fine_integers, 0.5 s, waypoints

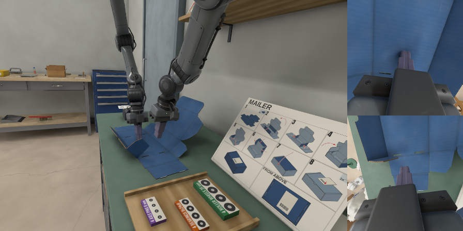R 189 -127 111, -13 22 -97, 96 27 -7, 0. L 145 65 18, 5 -23 -97, -97 -23 0, 0. Base. Camera 5 -790 395, 33 90 -29, 94 -33 6
18887,-12729,11062,-17637,-22990,-1374,0,14504,6461,1767,23310,-18526,2823,0,0,0,0

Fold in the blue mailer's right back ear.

30866,-16338,4562,-17220,-22127,-3458,0,14485,6388,1185,23247,-18620,2809,1,39,4,0
